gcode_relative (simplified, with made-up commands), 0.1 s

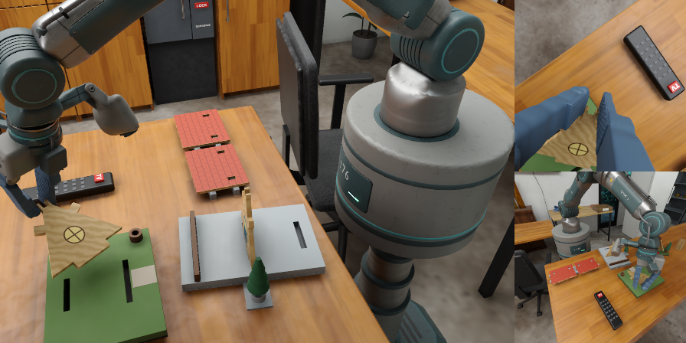R 757 68 106, 18 -16 -97, -78 -62 -4, 17. Base. Camera 601 693 608, -24 -74 -63, -95 30 0

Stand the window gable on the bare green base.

G91 G1 X-0.9 Y7.9 Z8.8 A-3.5 B-3.9 C2.7 S0.0
